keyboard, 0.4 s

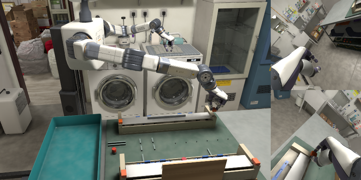R 391 593 898, -7 100 -1, 99 7 10, 5, tips 16 33 124, 16 62 126, 7 45 64, -10 42 57, -22 42 52. L 255 503 1585, 11 99 -1, -89 11 44, 7, tips 15 -31 124, 15 -62 125, 6 -43 74, -10 -40 66, -22 -39 59. Camera 717, -1 47 88, 100 1 0

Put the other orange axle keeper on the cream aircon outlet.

R> d1 f8 s1 x5 thumb -1 -5 1 index -1 4 1 middle 0 0 1 little 1 -1 1
